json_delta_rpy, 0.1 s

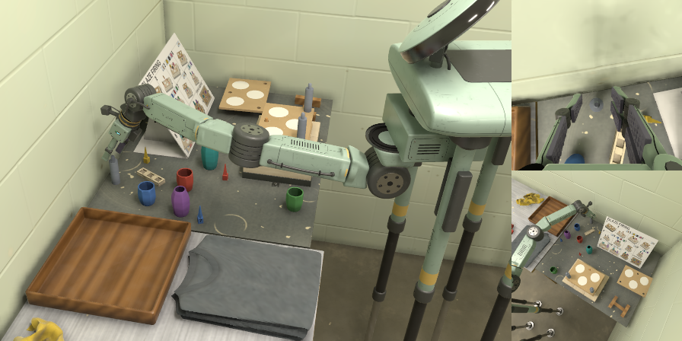R 979 -319 122, 45 -21 -87, -42 -91 0, 48. Base. Camera 686 1216 1158, -8 -80 -59, -100 8 3

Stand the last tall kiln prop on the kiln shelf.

{"arm": {"position": {"x": 0.1, "y": -0.1, "z": -11.9}}}
